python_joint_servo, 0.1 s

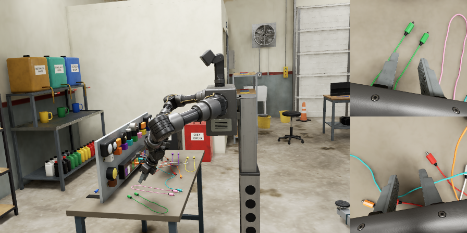R joints 83 23 -110 111 -59 -27 -57, 481 -108 933, 23 18 -96, 76 -65 6, 33. L joints 82 53 -119 119 -31 -39 -61, 501 283 930, 49 -17 -86, -31 -95 2, 33. Torso joints 854. Base. Camera 23 1906 1584, 16 -97 -17, -99 -15 -5
right.servo_j([1.454, 0.404, -1.919, 1.943, -1.022, -0.463, -0.996])
right.gripper.move(0.033)
left.servo_j([1.432, 0.923, -2.074, 2.071, -0.540, -0.672, -1.064])
left.gripper.move(0.033)
torso.move(0.854)
base.move(0.000, 0.000, 0.000)

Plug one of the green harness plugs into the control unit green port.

right.servo_j([1.471, 0.546, -1.925, 2.101, -1.105, -0.618, -0.622])
left.servo_j([1.365, 0.922, -2.070, 1.999, -0.385, -0.593, -1.314])
